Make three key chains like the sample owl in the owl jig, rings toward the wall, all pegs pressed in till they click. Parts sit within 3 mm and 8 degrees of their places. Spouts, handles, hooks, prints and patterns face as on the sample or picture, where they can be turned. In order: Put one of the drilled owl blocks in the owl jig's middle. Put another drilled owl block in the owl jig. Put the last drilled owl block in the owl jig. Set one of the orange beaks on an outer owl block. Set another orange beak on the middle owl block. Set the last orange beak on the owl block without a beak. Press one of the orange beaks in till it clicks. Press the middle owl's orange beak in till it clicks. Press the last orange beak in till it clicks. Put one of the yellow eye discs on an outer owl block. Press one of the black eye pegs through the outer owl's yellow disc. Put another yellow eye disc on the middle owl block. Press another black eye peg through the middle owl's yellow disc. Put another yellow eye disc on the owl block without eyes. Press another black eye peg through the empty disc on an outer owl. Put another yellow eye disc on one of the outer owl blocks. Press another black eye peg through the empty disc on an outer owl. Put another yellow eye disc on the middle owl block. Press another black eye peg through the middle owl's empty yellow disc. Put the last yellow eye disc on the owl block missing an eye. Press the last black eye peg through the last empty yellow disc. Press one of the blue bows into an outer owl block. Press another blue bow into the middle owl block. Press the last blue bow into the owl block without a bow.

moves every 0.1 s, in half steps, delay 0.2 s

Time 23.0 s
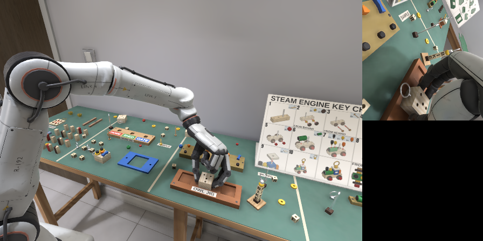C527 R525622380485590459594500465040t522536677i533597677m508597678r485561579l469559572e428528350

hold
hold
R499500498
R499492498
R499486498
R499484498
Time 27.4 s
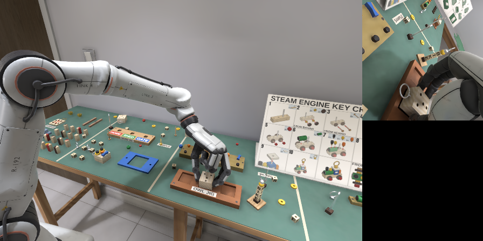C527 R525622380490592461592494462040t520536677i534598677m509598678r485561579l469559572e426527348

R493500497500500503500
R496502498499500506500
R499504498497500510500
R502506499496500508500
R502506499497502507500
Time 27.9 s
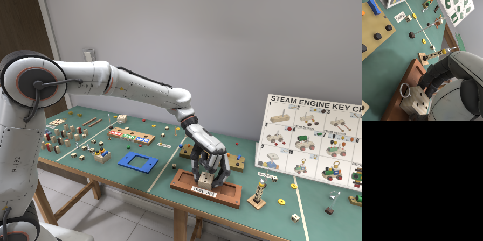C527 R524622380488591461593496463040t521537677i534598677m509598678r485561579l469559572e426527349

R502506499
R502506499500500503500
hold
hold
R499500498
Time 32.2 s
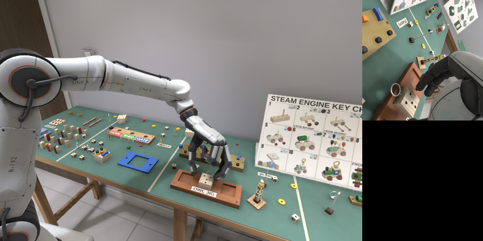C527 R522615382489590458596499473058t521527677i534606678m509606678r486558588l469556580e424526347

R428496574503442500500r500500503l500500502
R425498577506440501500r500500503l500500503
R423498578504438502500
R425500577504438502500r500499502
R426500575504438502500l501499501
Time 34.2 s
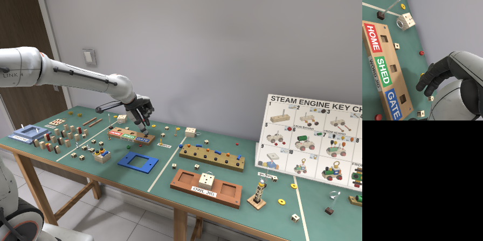C527 R458613458538592509479499598058t521527677i534606678m509606678r486557594l470555585e402519331

R441498572502442506500
R436500576500438507500
R435500577499438506500
R436500578501436504500
R437500577501436504500
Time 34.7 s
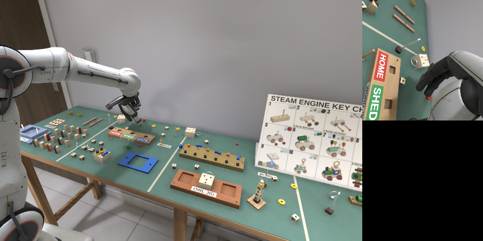C527 R439613480525593527428499570058t521527677i534606678m509606678r486557594l470555585e410524351

R439500576499440506500
R442500574498442504500
R446502569500446503500
R452504559500452503500
R461508548500460503500
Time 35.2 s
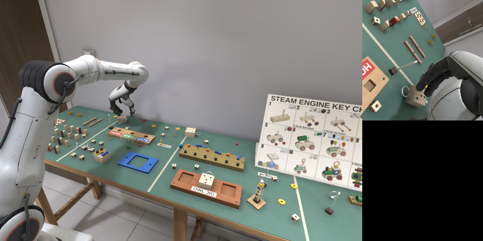C527 R422613500507594535402499521058t521527677i534606678m509606678r486557594l470555585e417540379

R475516533500470503500
R486518518500482503500
R495510506501492502500
hold
hold
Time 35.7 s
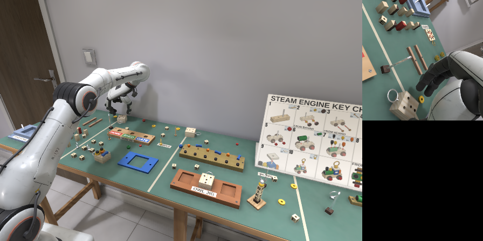C527 R415617509497594534400498497058t521527677i534606678m509606678r486557594l470555585e419555393

hold
hold
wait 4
R500506497
R500514497
R500520497
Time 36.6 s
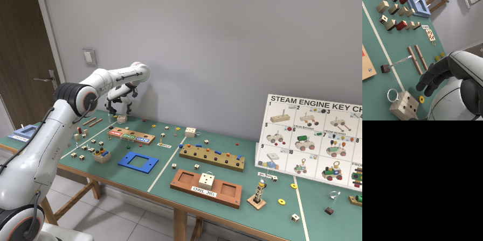C527 R415617509497594535400498497058t521527677i534606678m509606678r486557594l470555585e420555393

R500522497
R502522499
R500520497
R500514497
R499508498
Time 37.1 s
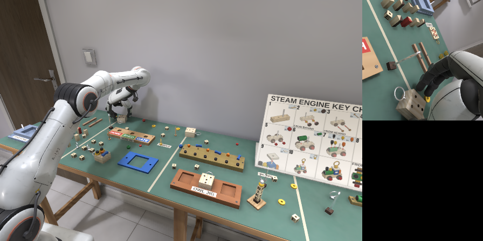C527 R415623509497594535400498497058t521527677i534606678m509606678r486557594l470555585e420555393

hold
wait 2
Rt500503500i500497500m500497500
Rt500505500i500495500m500495500
Rt500505500m500495500
Rt500505500i500495500m500495500
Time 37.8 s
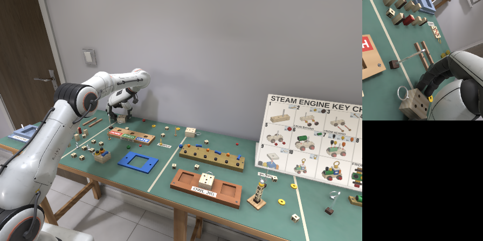C527 R415625509497594535400498497054t522528677i534604678m509604678r486557594l470555585e420555393

Rt500504500i500495500m500495500
Rt500504500i500495500m500495500
Rt499500500i500495500m500495500
Rt500505498i499499499m500498499r500500499l500500499
Rt501512497i499497499m500497498r500500496l501501497
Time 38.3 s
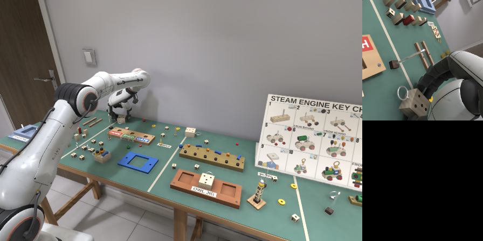C527 R415625509497594535400498497043t522533677i534598678m509598678r486557594l470555585e420555393

Rt502518496i499496499m500496498l501501496
Rt501515497i499494499m499494498r500500496l501501496
Ri499492499m499493498r500500496l501501496
Rr500500496
Rr500501496l500501497
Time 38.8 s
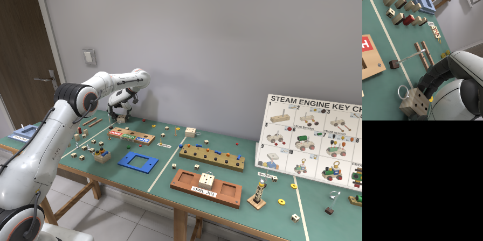C527 R415625509497594535400498497040t522536676i533598678m509598678r486557589l470556580e420555393

Rr500501496l500501497
R502496499
R502484499500502500500r500501496l500501497
R502468496500508500500
R504450492500518500500
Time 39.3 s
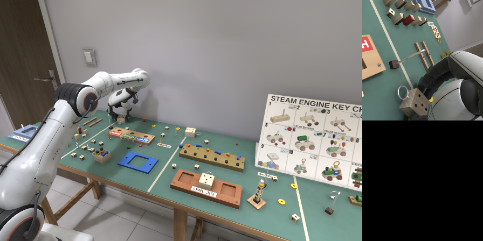C527 R415625509497594535400498497040t522536676i533597678m509597678r486558584l470558575e420555393

R512440482500530500500r499502498l500501498
R532448462500540500500
R550460442500548500500
R563476427500552500500
R570486422500554500500
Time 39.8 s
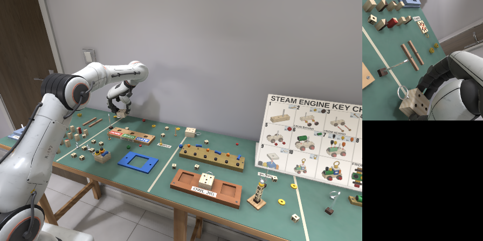C527 R420613503506594534403498523040t522536676i533597678m509597678r486560580l469559572e417539378

R571494421500556500500
R572496421500556500500
R572498421500556500500
R573498420500556500500
R573498423499556498500
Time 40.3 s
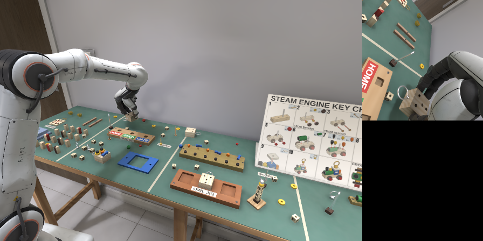C527 R438610485519594528424496564040t522536676i533597678m509597678r486560580l469559572e413526357

R571496424499556498500
R573496423499556498500t500513498i500493498m500493498r500501499
R574498425499556498500
R575498426498556497500
R574498425498556497500
